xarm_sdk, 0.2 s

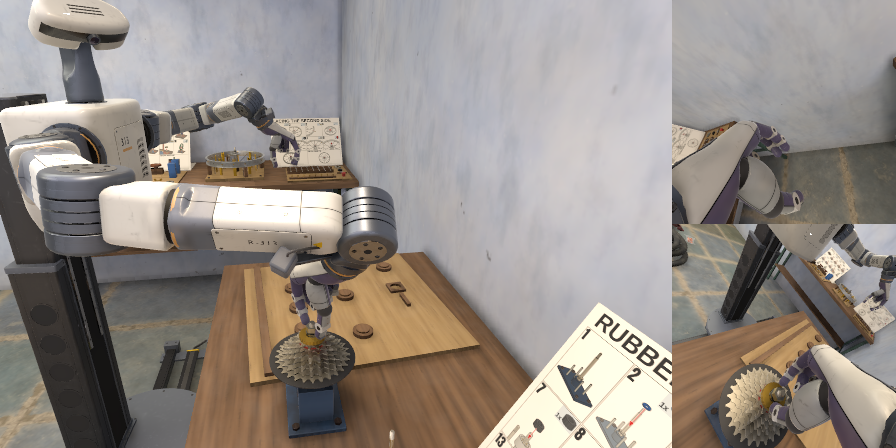R 525 -449 163, 0 2 -100, -49 87 2, 13, tips 14 27 124, 15 67 125, 6 43 74, -10 40 66, -22 39 59. L 467 362 236, 1 -1 -100, -86 -50 -1, 55, tips 15 -12 124, 24 -82 125, 7 -82 125, -10 -40 66, -21 -39 59. Base. Camera 513 -963 526, 9 93 -36, 100 -9 0
right.set_servo_cartesian([525.4, -448.6, 162.6, 179.1, 0.6, -150.7])
right.set_gripper_position(118)
right.move_thumb(14.4, 26.7, 124.4)
right.move_index(15.5, 66.7, 125.0)
right.move_middle(6.2, 43.4, 74.3)
right.move_ring(-9.6, 39.9, 66.0)
right.move_little(-21.5, 38.7, 59.2)
left.set_servo_cartesian([467.4, 362.0, 235.9, -179.7, -0.7, -59.8])
left.set_gripper_position(487)
left.move_thumb(15.0, -11.8, 124.2)
left.move_index(23.8, -81.9, 125.4)
left.move_middle(6.6, -81.7, 125.5)
left.move_ring(-9.8, -40.0, 66.0)
left.move_little(-21.1, -39.3, 59.2)
base.move(0.0, 0.0, 0.0)

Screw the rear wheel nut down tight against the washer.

right.set_servo_cartesian([524.8, -449.7, 162.1, 179.4, 0.1, -150.3])
right.set_gripper_position(117)
right.move_thumb(14.5, 26.8, 124.4)
right.move_index(15.4, 66.3, 124.9)
right.move_middle(6.2, 43.5, 74.6)
right.move_ring(-9.6, 39.9, 65.6)
right.move_little(-21.4, 38.7, 59.3)
left.set_servo_cartesian([466.6, 361.4, 236.8, -179.7, -0.8, -59.9])
left.set_gripper_position(493)
left.move_thumb(15.1, -11.8, 124.2)
left.move_index(23.7, -82.1, 125.4)
left.move_middle(6.6, -81.9, 125.5)
left.move_ring(-9.9, -40.2, 65.6)
left.move_little(-21.3, -39.8, 58.8)
base.move(0.1, 0.2, 0.0)
